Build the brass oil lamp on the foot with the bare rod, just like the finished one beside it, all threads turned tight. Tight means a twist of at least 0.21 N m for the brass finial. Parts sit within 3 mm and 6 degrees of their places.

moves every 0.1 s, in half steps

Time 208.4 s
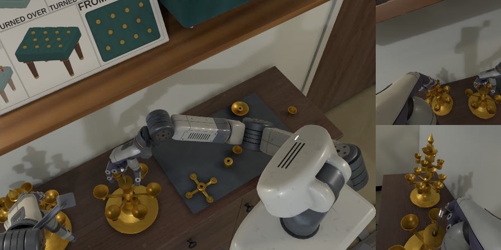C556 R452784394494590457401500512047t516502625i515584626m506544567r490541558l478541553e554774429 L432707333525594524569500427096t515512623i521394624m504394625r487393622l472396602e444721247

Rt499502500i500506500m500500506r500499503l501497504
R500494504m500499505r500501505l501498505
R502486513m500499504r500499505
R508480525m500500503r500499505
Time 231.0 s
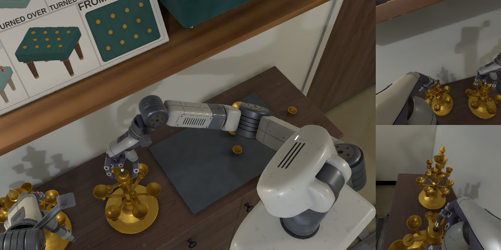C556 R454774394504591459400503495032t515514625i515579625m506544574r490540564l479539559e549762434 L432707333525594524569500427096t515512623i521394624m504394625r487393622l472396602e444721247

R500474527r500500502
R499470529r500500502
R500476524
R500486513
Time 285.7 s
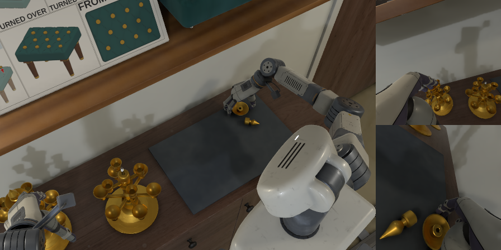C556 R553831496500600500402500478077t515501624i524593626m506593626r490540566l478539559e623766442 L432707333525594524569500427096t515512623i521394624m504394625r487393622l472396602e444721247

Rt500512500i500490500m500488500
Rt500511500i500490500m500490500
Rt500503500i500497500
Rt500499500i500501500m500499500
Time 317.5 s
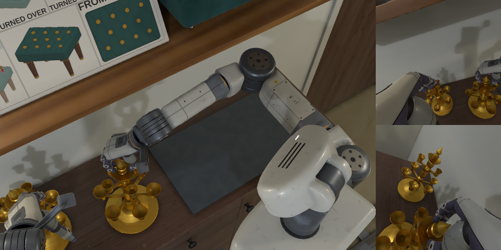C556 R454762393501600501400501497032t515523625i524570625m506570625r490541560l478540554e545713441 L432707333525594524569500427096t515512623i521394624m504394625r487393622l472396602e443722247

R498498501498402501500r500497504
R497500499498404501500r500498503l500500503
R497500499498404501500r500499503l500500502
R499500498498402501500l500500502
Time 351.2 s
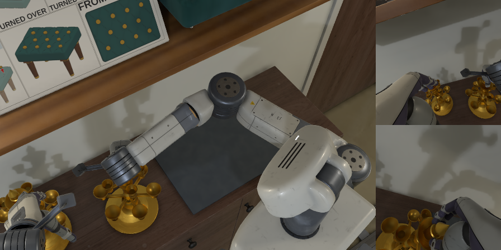C556 R454763393500600501484499599024t512526625i524565626m506564625r490542556l478542551e524712418 L432707333525594524569500427096t515512623i521394624m504394625r487393622l472396602e444721247

Rt501495500i500506500m500506500
Rt502495500m500505500r500498503l501498503
Rt502497500r500499506l501498506
Rt502500500r500499505l500499504
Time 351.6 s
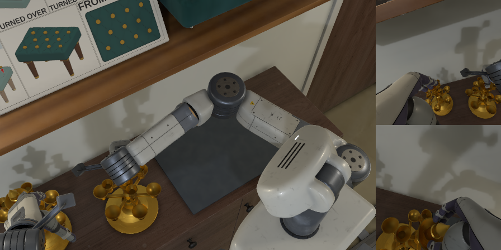C556 R454763393500600500484500599034t514522625i524571626m506570625r490541560l479540555e524712418 L432707333525594524569500427096t515512623i521394624m504394625r487393622l472396602e444721247

Rl500499502
Rr500500502l500500502
R501502497500494500500r500500502l500500503
R501502497500478500500r500500502
R500500500500456500500r500500502
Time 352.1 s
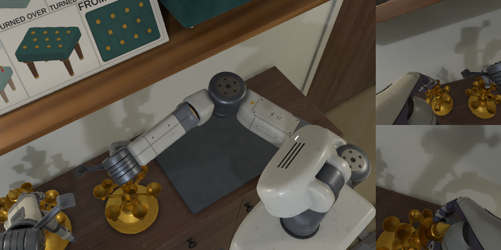C556 R454763392500600500479500598033t515523625i524571626m506570625r490541563l478540558e525712419 L432707333525594524569500427096t515512623i521394624m504394625r487393622l472396602e444721247

R501500502500430500500r500500502l501500501
R501500502500410500500r500500502e553492565
R501500502500400500500
R501500502499396498500
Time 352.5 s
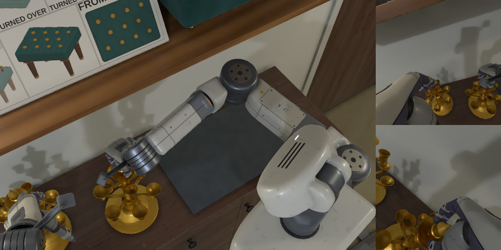C556 R454763393500600501430499572033t515523625i524571626m506570625r490541566l479540559e534711430 L432707333525594524569500427096t515512623i521394624m504394625r487393622l472396602e444721246

R500500500497398499500e562516561
R500500500498400501500
R500498500498418501500
R500500500498440501500
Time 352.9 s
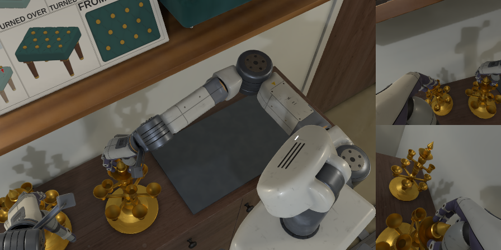C556 R454763393500600501401500515033t515523625i524571626m506570625r490541566l479540559e545715440 L432707333525594524569500427096t515512623i521394624m504394625r487393622l472396602e444722247

R497500499498468501500
hold
R499500498500498500500
Rt500506500i500494500m500496501
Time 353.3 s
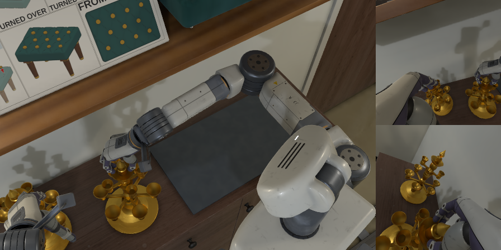C556 R454763393500600500400500501033t515523625i524571626m506570625r490541566l479540559e546717442 L432707333525594524569500427096t515512623i521394624m504394625r487393622l472396602e444722247

hold
Rt500506500i500494500m500495500
Rt500501500i500494500m500494500
Ri500494500m500494500
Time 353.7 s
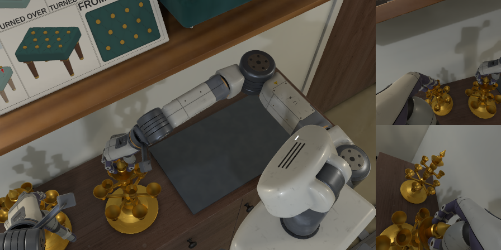C556 R454763393500600500400500501023t515527625i524565626m506565626r490541566l479540559e546717442 L432707333525594524569500427096t515512623i521394624m504394625r487393622l472396602e444722247

Rt500503499i500498499m500499499
Rt502518495i499493497m500495497r500500499l500500499
Rt503530489i498488495m500489494r500500497l500500497
Rt504536485i497484494m500485493
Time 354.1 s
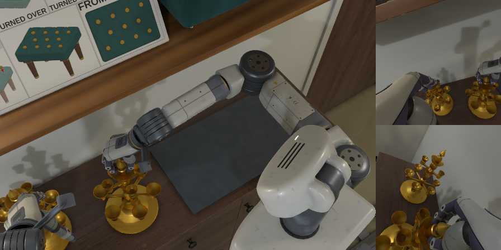C556 R454763393500600500400500501020t515529624i524563625m506564625r490540565l479540558e546717442 L432707333525594524569500427096t515512623i521394624m504394625r487393622l472396602e443722247

R500498500500504500500t504534486r500500497
R500498500500510500500i497483494r500500497l501501498
R499498498500518500500m499484493l501501498
R498498501500524500500r500500497l500501498
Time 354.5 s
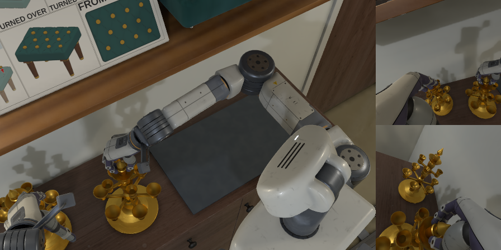C556 R454763393500600500400500507019t514530624i525563625m507564625r490540561l479540555e546716441 L432707333525594524569500427096t515512623i521394624m504394625r487393622l472396602e443722247

R498498501500528500500
R498498501500530500500r500501497l500500498e488482488
R498498501500532500500
R499498503500532500500t509534485l500501498
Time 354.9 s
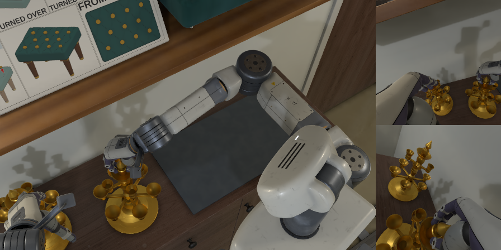C556 R454763392500600500404500526018t511530624i525561625m507564625r491541558l479541553e543714439 L432707333525594524569500427096t515512623i521394624m504394625r487393622l472396602e444721247

R499498503500530500500r499501498l500501498
R499498503502528499500
R499498503502522499500
R499498503500516500500t511534485m498483492r500501499
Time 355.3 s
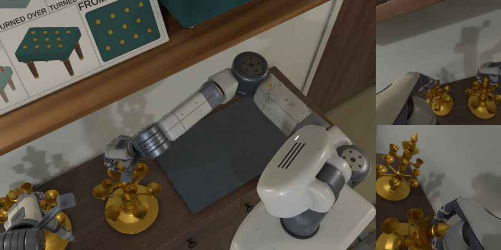C556 R454763392500600500410500543018t511530624i525561625m507564625r490542556l478542551e540713436 L432707333525594524569500427096t515512623i521394624m504394625r487393622l472396602e444721247

hold
hold
hold
R499498503500504500500
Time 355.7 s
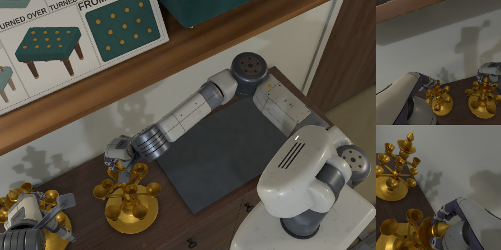C556 R454763392500600500411500546018t512530624i525562625m505564625r490543556l478542551e540713436 L432707333525594524569500427096t515512623i521394624m504394625r487393622l472396602e444721247

R499498503500506500500t511534485m500484493
R499498503502510499500
R499498503502514499500
R499498503500514500500
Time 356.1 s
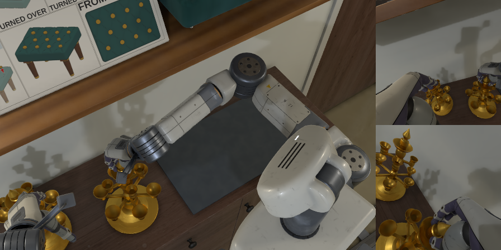C556 R454763392500600500414500551018t513530624i525562625m506564625r490543556l478542551e539712435 L432707333525594524569500427096t515512623i521394624m504394625r487393622l472396602e444721247

R499498503500510500500
R499498503500506500500t512534485i496484494
hold
hold
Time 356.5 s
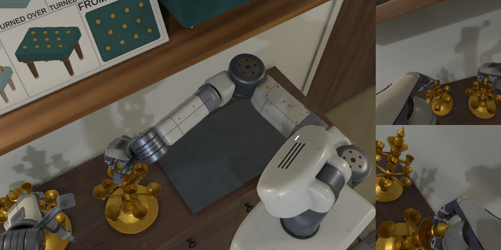C556 R454763392500600500416500555018t514529624i524562625m506563625r490543556l478542551e538712434 L432707333525594524569500427096t515512623i521394624m504394625r487393622l472396602e444721247

R498498501500504500500
R498498501500506500500
R498498501500512500500
R499498503501514502500
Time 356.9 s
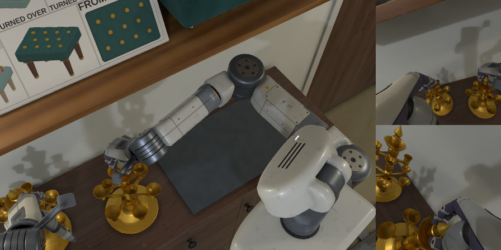C556 R454763392500600500418500557018t514529624i524562625m506563625r490543556l478542551e537712434 L432707333525594524569500427096t515512623i521394624m504394625r487393622l472396602e444721247

R498498501500514500500
R498498501500510500500
hold
hold
